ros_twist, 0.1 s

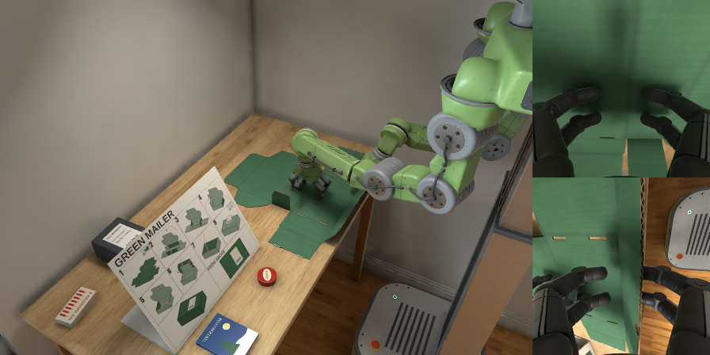R 348 -68 45, 31 9 -94, -95 6 -31, 31, tips 18 -23 129, 18 24 129, -18 25 130, -18 -22 129. L 512 -11 8, -1 -25 -97, 100 -4 0, 53, tips 18 35 132, 18 -34 132, -18 -34 133, -18 34 133. Base. Camera 47 1112 1042, 39 -67 -63, -87 -49 -1

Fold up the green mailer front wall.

right_twist: {linear: {x: 0.117, y: 0.000, z: 0.030}, angular: {x: 0.00, y: 0.15, z: 0.05}}
right_gripper: {position: 0.008}
right_thumb: {thumb_x: 0.000, thumb_y: 0.022, thumb_z: -0.004}
right_index: {index_x: 0.000, index_y: -0.025, index_z: -0.017}
right_middle: {middle_x: 0.000, middle_y: -0.029, middle_z: -0.016}
right_ring: {ring_x: 0.000, ring_y: 0.026, ring_z: -0.010}
left_twist: {linear: {x: 0.000, y: 0.000, z: 0.000}, angular: {x: 0.00, y: 0.00, z: 0.00}}
left_gripper: {position: 0.071}
left_thumb: {thumb_x: 0.000, thumb_y: 0.000, thumb_z: 0.000}
left_index: {index_x: 0.000, index_y: 0.000, index_z: 0.000}
left_middle: {middle_x: 0.000, middle_y: 0.000, middle_z: 0.000}
left_ring: {ring_x: 0.000, ring_y: 0.000, ring_z: 0.000}
cmd_vel: {linear: {x: 0.000, y: 0.000}, angular: {z: 0.00}}
